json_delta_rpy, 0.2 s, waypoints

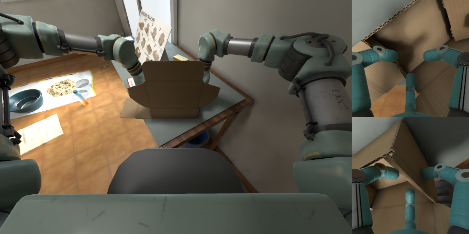R 522 -88 74, -24 19 -95, -85 -51 12, 41, tips 0 -29 132, 25 15 133, -24 13 132. L 517 86 91, -1 -41 -91, -3 -91 41, 47, tips 0 32 132, 27 -16 133, -28 -16 132. Base. Head 0 54. Camera 98 -1 495, 59 0 -81, 0 -100 0

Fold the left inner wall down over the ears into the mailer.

{"right": {"position": {"x": -1.0, "y": -0.1, "z": -6.5}, "rotation": {"roll": -10.2, "pitch": 0.9, "yaw": 2.4}, "grip": 0.22, "thumb": {"thumb_x": 0.0, "thumb_y": 5.1, "thumb_z": -1.4}, "index": {"index_x": -5.7, "index_y": -3.4, "index_z": -3.4}, "middle": {"middle_x": 4.9, "middle_y": -2.4, "middle_z": -2.4}}, "left": {"position": {"x": -0.1, "y": 1.3, "z": -5.2}, "rotation": {"roll": -0.5, "pitch": 0.4, "yaw": 0.0}, "grip": 0.34, "thumb": {"thumb_x": 0.0, "thumb_y": -0.1, "thumb_z": 0.0}, "index": {"index_x": -0.6, "index_y": -2.1, "index_z": 0.4}, "middle": {"middle_x": -0.7, "middle_y": -2.1, "middle_z": 0.8}}, "base": {"forward": 0.0, "left": 0.1, "turn_left": 0.0}, "head": {"pan": -0.2, "tilt": -0.1}}
